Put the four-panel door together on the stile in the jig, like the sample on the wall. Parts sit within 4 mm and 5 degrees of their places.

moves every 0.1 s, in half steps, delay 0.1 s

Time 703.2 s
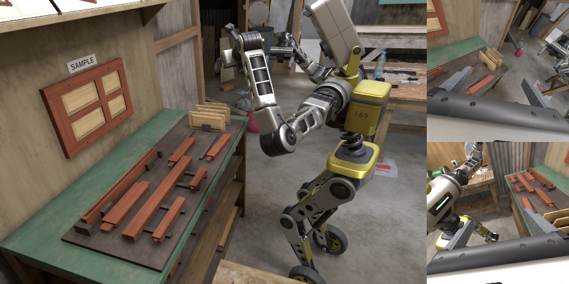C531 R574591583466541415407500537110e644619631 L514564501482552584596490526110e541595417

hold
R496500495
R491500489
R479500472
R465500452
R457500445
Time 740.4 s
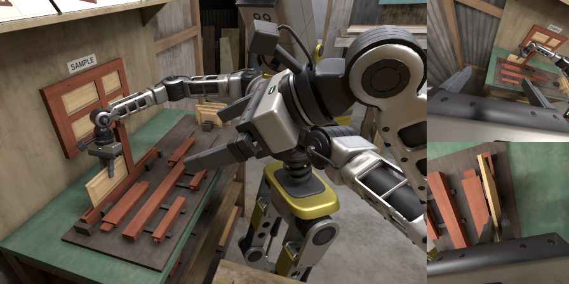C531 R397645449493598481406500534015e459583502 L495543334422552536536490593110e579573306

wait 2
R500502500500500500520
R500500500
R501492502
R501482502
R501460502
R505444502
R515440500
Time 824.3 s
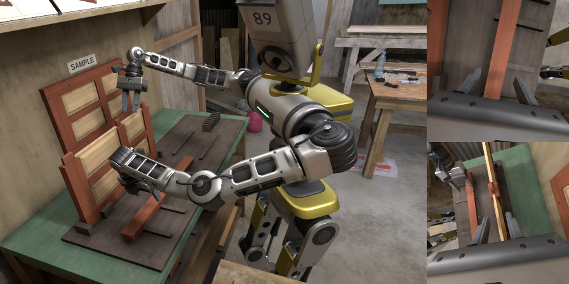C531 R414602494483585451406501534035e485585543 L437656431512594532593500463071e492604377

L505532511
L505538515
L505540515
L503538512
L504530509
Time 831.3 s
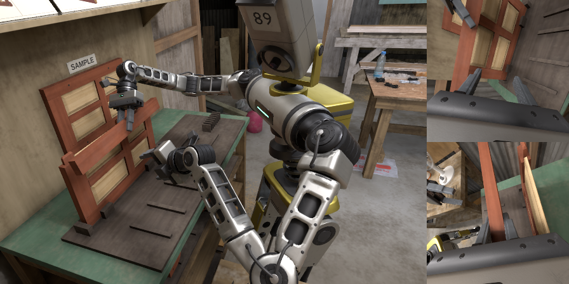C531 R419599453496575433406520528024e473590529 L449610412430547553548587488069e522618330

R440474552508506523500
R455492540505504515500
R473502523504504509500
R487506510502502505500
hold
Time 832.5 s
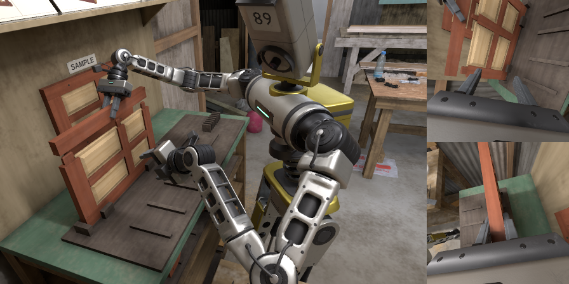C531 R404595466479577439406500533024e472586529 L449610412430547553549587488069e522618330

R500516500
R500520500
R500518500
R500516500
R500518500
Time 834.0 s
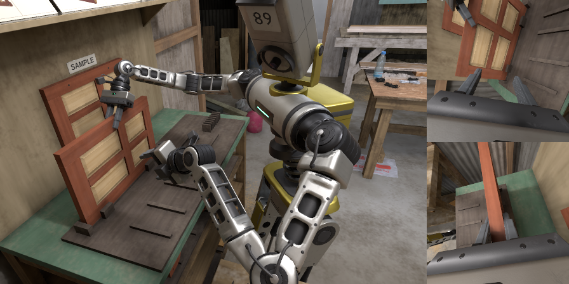C531 R404604466478577440406500534024e474590531 L449610412430547553548587488069e522618330

R502492504
R504480509
R506462519
R513448525
R527444521
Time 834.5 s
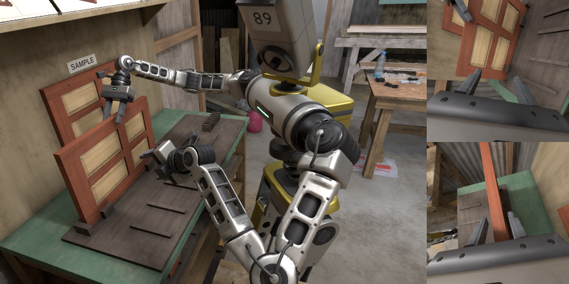C531 R406597470478577439406500534044e475587533 L449610412430547553548587488069e522618330

R542446510
R558456493
R571466478
R571474476
R559478480
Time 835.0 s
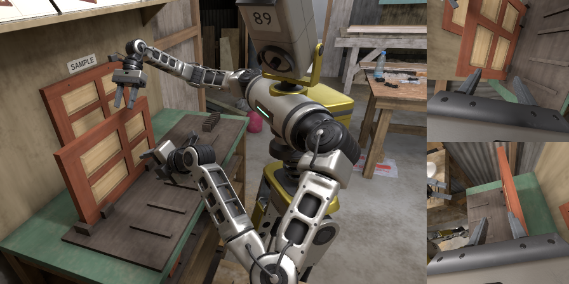C531 R420586468478577440406500534044e479584538 L449610412430547553548587488069e522618330

R539486484
R522492490
R509496496
hold
hold
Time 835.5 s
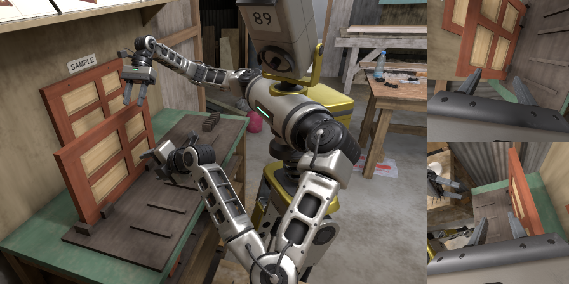C531 R428583465478577439406500534044e481583540 L449610412430547553548587488069e522618330

hold
R500502500
hold
hold
hold
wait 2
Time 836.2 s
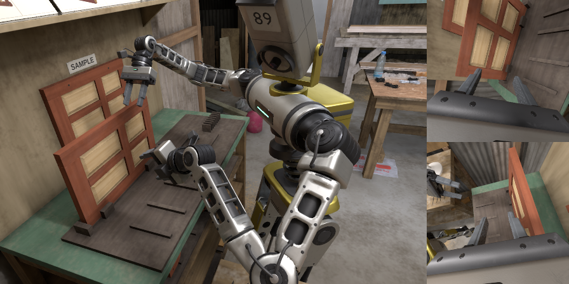C531 R428584465478577439406500534044e482583540 L449610412430547553548587488069e522618330

hold
hold
hold
hold
hold
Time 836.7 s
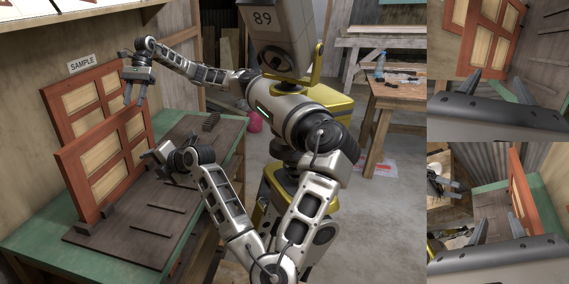C531 R428584465478577439406500534044e482583540 L449610412430547553548587488069e522618330

done
